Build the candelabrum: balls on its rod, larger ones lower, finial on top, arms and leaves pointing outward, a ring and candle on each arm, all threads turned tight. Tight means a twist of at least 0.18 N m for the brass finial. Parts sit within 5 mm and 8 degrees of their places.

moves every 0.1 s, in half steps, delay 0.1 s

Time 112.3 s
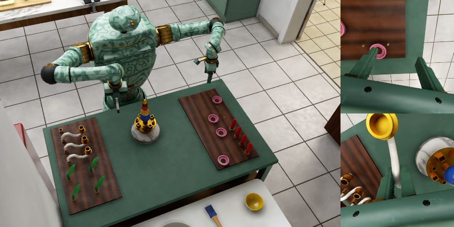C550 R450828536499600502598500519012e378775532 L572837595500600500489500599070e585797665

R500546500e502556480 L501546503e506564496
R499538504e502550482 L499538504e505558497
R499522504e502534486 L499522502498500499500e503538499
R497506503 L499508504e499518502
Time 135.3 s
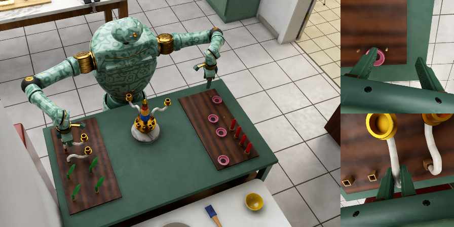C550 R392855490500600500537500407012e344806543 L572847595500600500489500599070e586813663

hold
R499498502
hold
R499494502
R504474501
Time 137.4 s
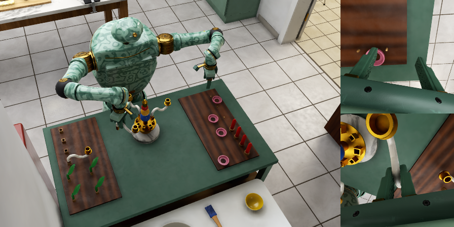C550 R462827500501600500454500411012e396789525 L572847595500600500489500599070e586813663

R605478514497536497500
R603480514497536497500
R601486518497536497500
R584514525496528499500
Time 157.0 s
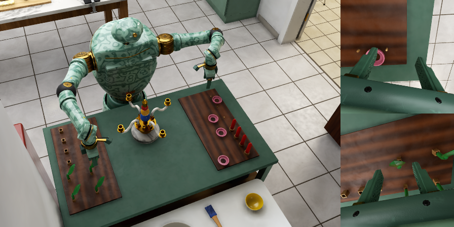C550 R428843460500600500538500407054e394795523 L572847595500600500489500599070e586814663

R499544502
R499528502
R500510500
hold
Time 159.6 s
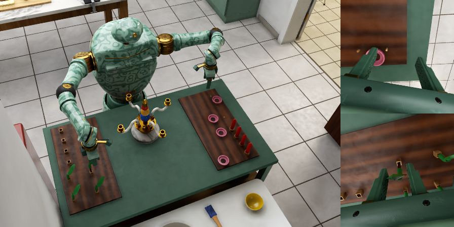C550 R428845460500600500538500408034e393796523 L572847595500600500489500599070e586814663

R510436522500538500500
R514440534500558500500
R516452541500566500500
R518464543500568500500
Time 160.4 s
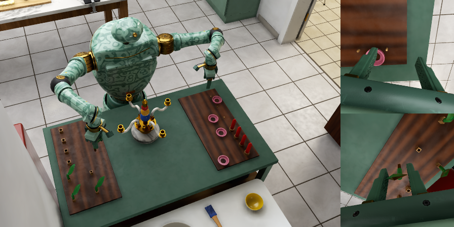C550 R435827474500600500462500408034e387787526 L572847595500600500489500599070e586813663

R524478550501568498500
R523476552499568497500
R522478551500570500500
R522478551500568500500
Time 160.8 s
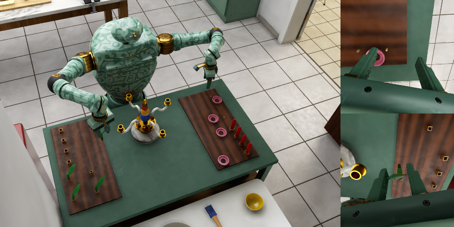C550 R440822485500600499421500439034e384785528 L572847595500600500489500599070e586813663

R523478552500568500500
R522478551500568500500
R522478551500570500500
R522478549500570500500
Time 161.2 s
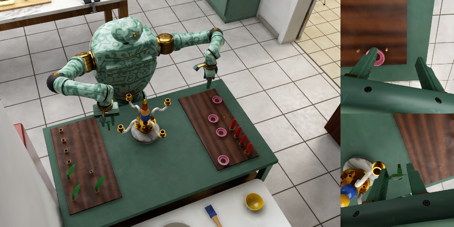C550 R445818495500600499401500486034e384784528 L572847595500600500489500599070e586813663

R522480549500568500500
R523480552501568498500
R522478551501568498500
R522478551500570500500
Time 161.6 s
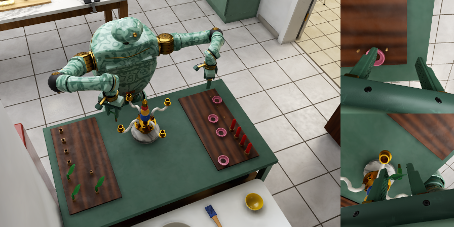C550 R450813506500600499407500538034e386783528 L572847595500600500489500599070e586813663

R523478552500570500500
R524480550500568500500e520490502
R525486548502568501500e517486505
R527494548502568501500
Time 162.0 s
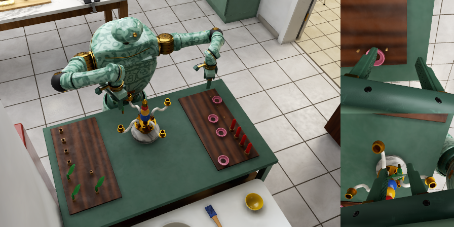C550 R455809517499600499439500579034e390782528 L572847595500600500489500599070e586813663

R531510541500568500500
R534530532500568500500e527522488
R537554522500564500500
R536568512501556498500
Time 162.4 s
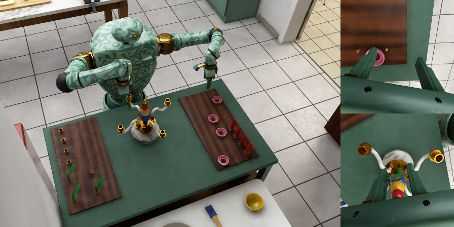C550 R461811526498600500486500599034e396783527 L572847595500600500489500599070e586813663

R530562505501534498500
R521548500
R510524501498502499500
R502506501
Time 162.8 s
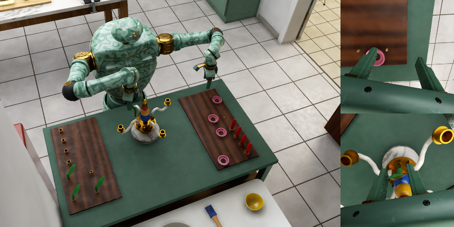C550 R468823527499600501513499599034e401794523 L572847595500600500489500599070e586813663

hold
hold
R500500500
R500502500501500498500
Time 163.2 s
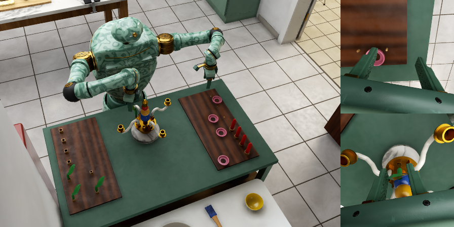C550 R468825527499600500513500599034e401794523 L572847595500600500489500599070e586813663

R501504498501498498500
R501506498501496498500
R500508500
R500508500
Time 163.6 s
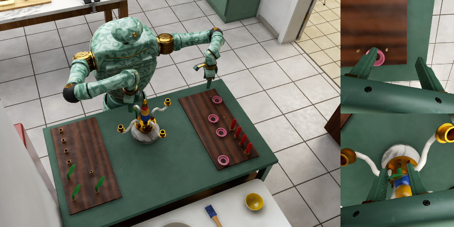C550 R469826527500600501512499599034e401795523 L572847595500600500489500599070e586813663

R500508500
R499510502
R499510502
R498510499
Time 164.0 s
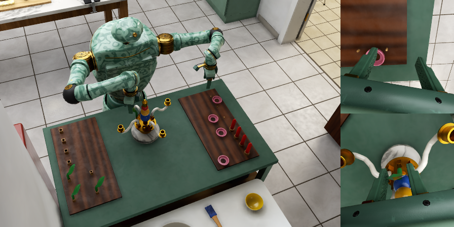C550 R469829527500600501512499599034e401797522 L572847595500600500489500599070e586813663

R498510499
R499510502
R499510502
R499510502
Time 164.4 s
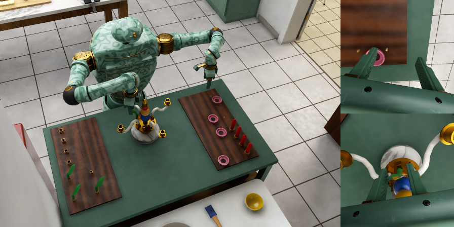C550 R469831527500600501512499599034e401799522 L572847595500600500489500599070e586813663

R500510500
R500510500
R499508502
R497504501
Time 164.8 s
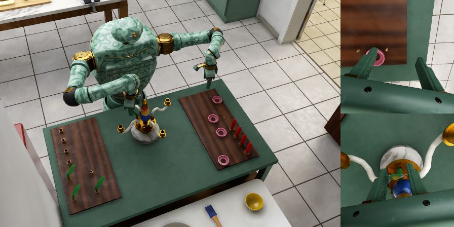C550 R469834527500600501512499599034e401801521 L572847595500600500489500599070e586813663

hold
hold
hold
R500500500500500500512
hold
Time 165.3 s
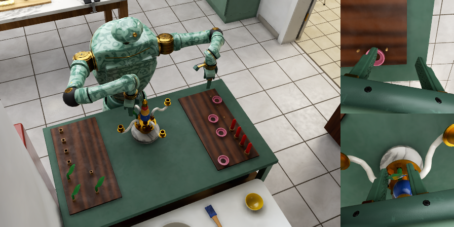C550 R469834527500600501512499599034e400801521 L572847595500600500489500599070e586813663

hold
R499500502
hold
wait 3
R495486503
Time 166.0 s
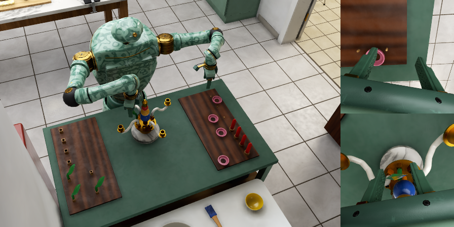C550 R469834527500600501512499599046e400801521 L572847595500600500489500599070e586813663

R487464502
R479442502500488500508
R473424500500470500500
R469426492500454500500
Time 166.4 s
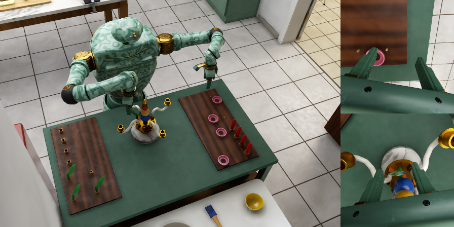C550 R467829527500600501510499599050e398796522 L572847595500600500489500599070e586813663

R467440479499440502500
R465462464501434503500
R465482453502434501500
R463500451500434500500
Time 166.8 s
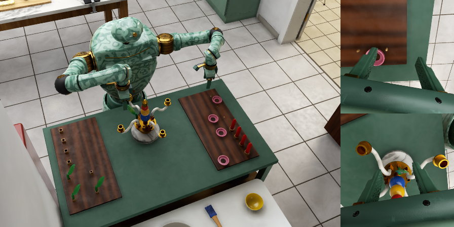C550 R459814522499600501466499594054e392784527 L572847595500600500489500599070e586813663

R463514451498432499500
R463520452498432499500
R460522456500432500500
R459522458500432500500
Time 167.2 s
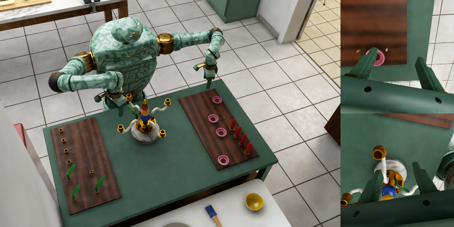C550 R452816513500600501429499570054e385784528 L572847595500600500489500599070e586813663

R459520458500434500500
R458520455500434500500
R458520455500432500500
R457520457500432500500
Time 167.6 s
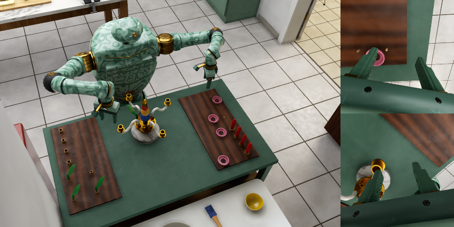C550 R442822501500600501402500521054e379785529 L572847595500600500489500599070e586813663

R457518457498432499500
R457518457498434499500
R458518455500434500500
R458520455500434500500
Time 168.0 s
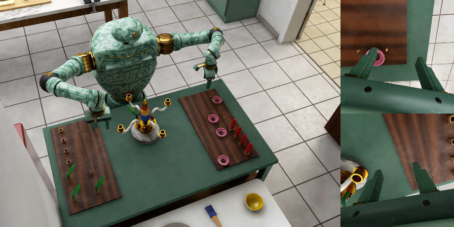C550 R434826493500600500403500476054e374786530 L572847595500600500489500599070e586813663

R454520452500434500500
R454520454497446501500
R462516463497468501500
R474510475500486500500
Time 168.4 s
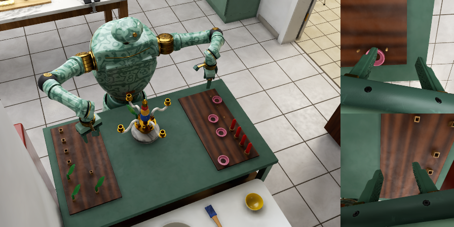C550 R424831481500600500428500430054e372788530 L572847595500600500489500599070e586813663

R488504490500494500500
R498500499
hold
hold
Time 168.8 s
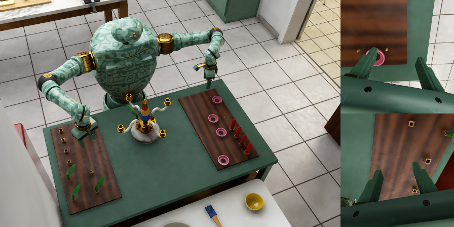C550 R420833478500600500433500425054e372788530 L572847595500600500489500599070e586813663

hold
B500499501
B503493510
B508482527
R497502497 B514471543
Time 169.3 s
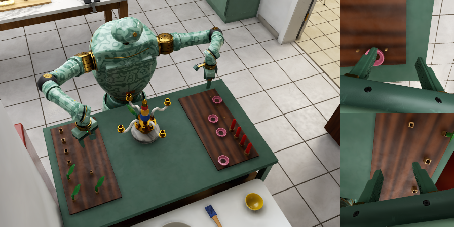C550 R422832477500600500434499425054e372788528 L572847596500600500488500599070e585813664

L498498499501500498500 B518463554
B519460560
B519460560
L500500500 B516466550
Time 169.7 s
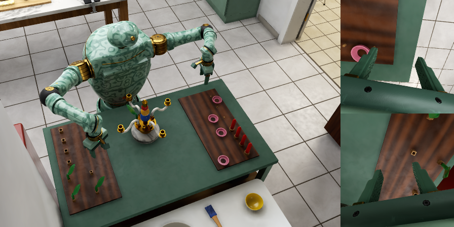C550 R437833463500600500447500416054e381788506 L568847604500600500472500596070e571813673

B511476535
B506488518
R501496504
hold
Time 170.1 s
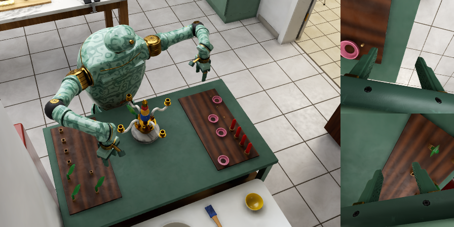C550 R450833454500600500456500410054e389788492 L564847609501600501462500593070e559813678

hold
hold
hold
hold
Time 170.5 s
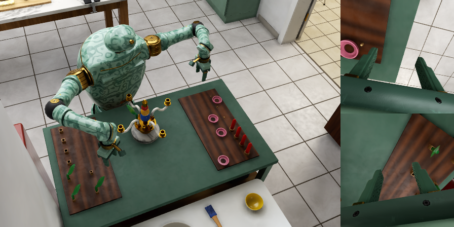C550 R450832454500600500456500410054e389788491 L564847609500600500462500593070e559813678

R492498487500490500500
R484498472500476500500
R479498462500460500500
R475498454500448500500
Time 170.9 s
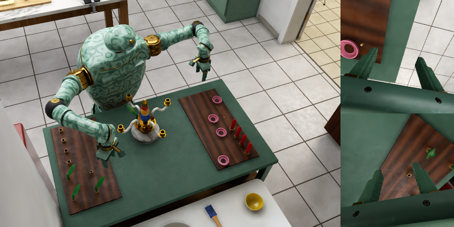C550 R448832451500600500464500407054e390788492 L565847609500600500462500593070e559813678

R473496452500442500500
R474498450500438500500
R475504452500440500500
R477510459500444500500
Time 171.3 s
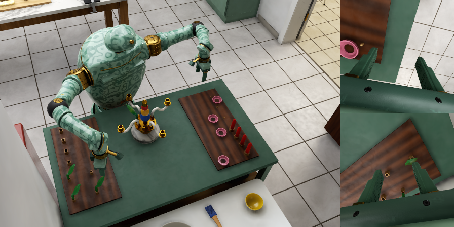C550 R443832441500600500505500400054e393788491 L565847609500600500462500593070e560813678

R483518474500458500500
R494524487498474499500
R497518497498488499500
hold
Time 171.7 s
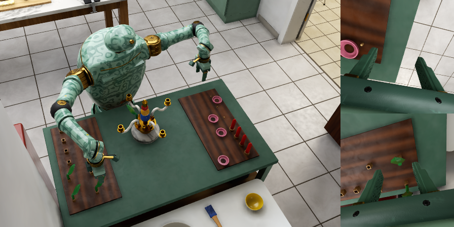C550 R440836435500600500537500407054e395790491 L565847609500600500462500593070e560813678

hold
hold
R496522499
R494546500
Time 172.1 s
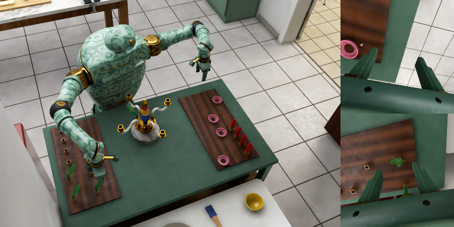C550 R440837435500600500538500408054e394791490 L565847609500600500462500593070e560813678

R494556500500502500500
R496554499
R497550501
R497538501
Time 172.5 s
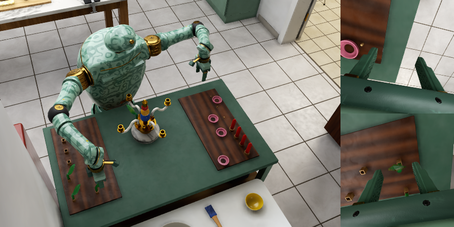C550 R439848434500600500537500407054e391796489 L565847609500600500462500593070e560813678

R497520501500500500500
hold
hold
R500498500500500500478
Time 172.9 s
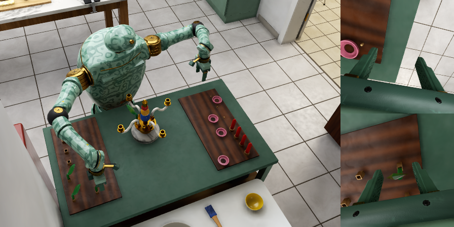C550 R438854434500600500537500407054e390799488 L565847609500600500462500593070e560813678

hold
hold
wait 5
R500496500
R500482500
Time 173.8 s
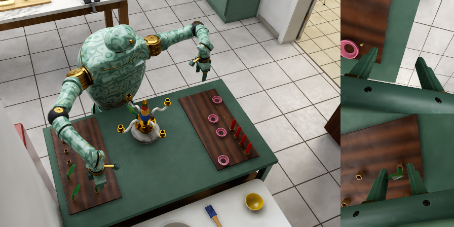C550 R439853434500600500537500407035e391799488 L565847609500600500462500593070e560813678

R499466502500500500490
R499460502500500500490
R500466500500500500490
R500478500
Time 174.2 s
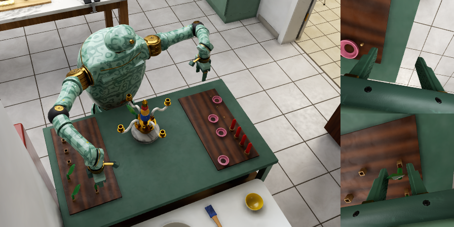C550 R439848434500600500537500407034e391796489 L565847609500600500462500593070e560813678

hold
hold
hold
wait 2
R501476504
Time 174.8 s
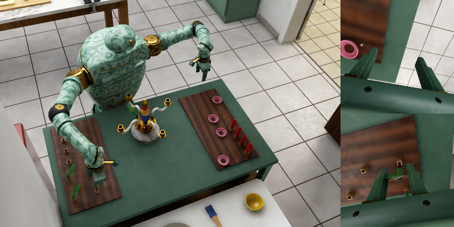C550 R439845434500600500537500407034e392795489 L565847609500600500462500593070e560813678

R504450508
R515430524500504500500
R531422541499508502500
R545426556499510502500
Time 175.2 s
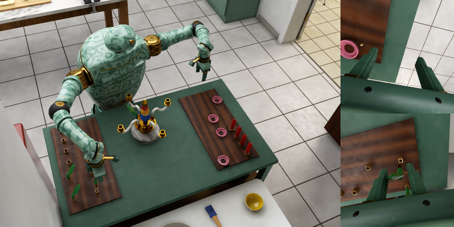C550 R440836436500600500536500407034e393790491 L565847609500600501462500593070e560813678

R553438565500512500500
R557450571501514498500
R558460575503512499500
R559466578502512501500
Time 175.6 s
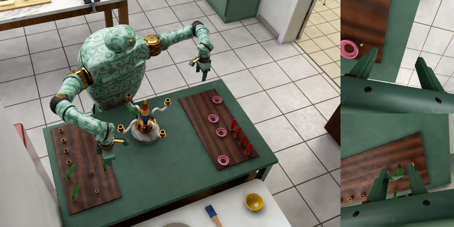C550 R451822450500600500527500404034e396782494 L565847609500600501462500593070e560813678

R563468579500512500500
R563474579501512498500
R563476579501512498500
R563478579500512500500
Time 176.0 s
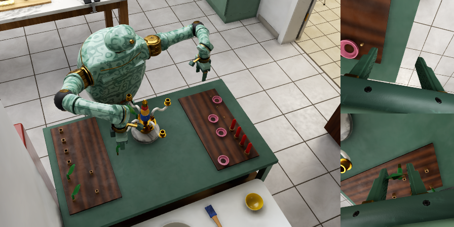C550 R463816465500600500520500402034e401778496 L565847609500600501462500593070e560813678

R564480581500514500500
R564484581501512498500
R564486581501512498500
R564486581501512498500
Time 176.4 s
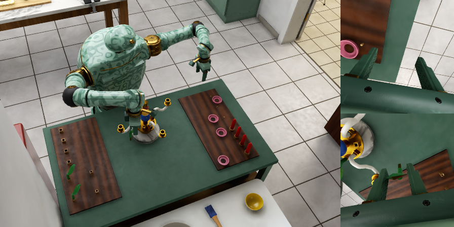C550 R479812484500600500509500400034e411774500 L565847609500600501462500593070e560813678

R565488579503512499500
R564494581501512498500
R562500581500512500500
R562506581500512500500
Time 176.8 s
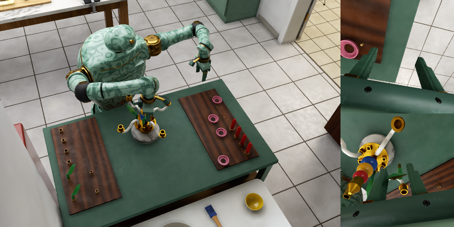C550 R492809500500600501500501400034e424773505 L565847609500600501462500593070e560813678

R559518578501512498500
R539544567501508498500
R516564554501506498500
R497560530
